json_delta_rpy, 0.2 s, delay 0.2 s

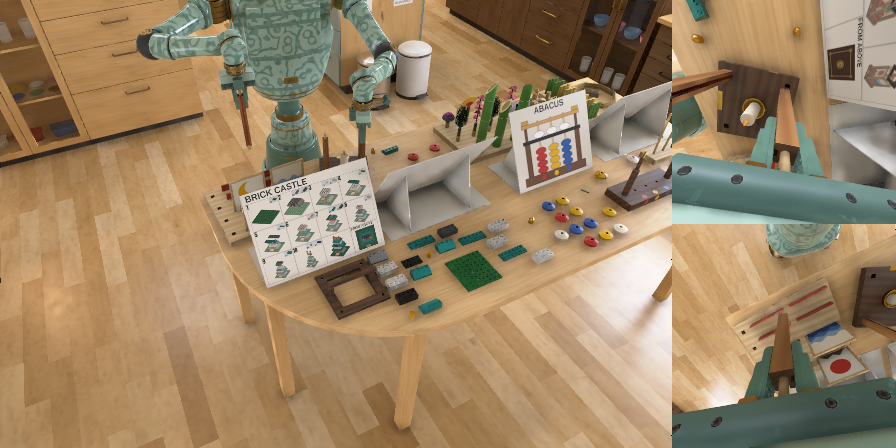R 405 -211 345, 1 1 -100, 0 100 1, 20. L 537 177 227, -1 0 -100, 98 -20 -1, 19. Base. Camera 1942 -249 1209, -71 16 -69, 24 97 -2

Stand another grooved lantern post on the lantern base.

{"right": {"grip": 0.00}, "left": {"position": {"x": 2.2, "y": 2.4, "z": -1.8}, "rotation": {"roll": -0.4, "pitch": -0.3, "yaw": 0.3}, "grip": 0.00}}
